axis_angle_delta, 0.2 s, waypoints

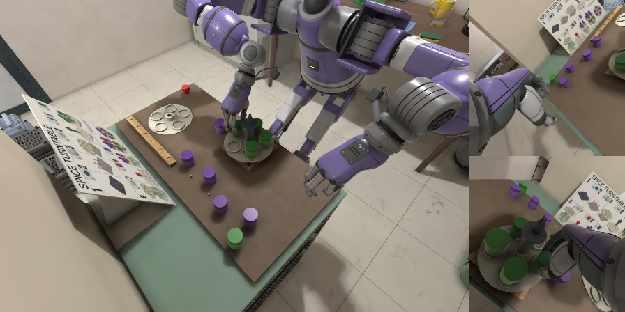R 455 5 88, 0 0 -100, 99 16 0, 34, tips 15 21 124, 24 70 125, 7 71 125, -10 43 56. L 526 360 204, 0 0 -100, -92 38 0, 50, tips 15 -14 124, 24 -79 125, 7 -79 125, -10 -40 66. Base. Camera 845 431 652, -41 -47 -79, -73 68 -3

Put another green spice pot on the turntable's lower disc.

right position: 0.0 0.0 0.0; rotation: -0.01 -1.00 0.04 0.3; gripper: 3.5; thumb: 0.0 -0.1 0.0; index: 0.0 0.1 0.0; middle: 0.0 0.2 0.0; ring: 0.0 0.0 0.0
left position: 0.0 0.0 0.0; rotation: 0.19 -0.53 0.83 0.3; gripper: 5.0; thumb: 0.0 0.0 0.0; index: 0.0 0.1 0.0; middle: 0.0 0.0 0.0; ring: 0.0 0.0 -0.1
base: 0.0 0.0 0.0
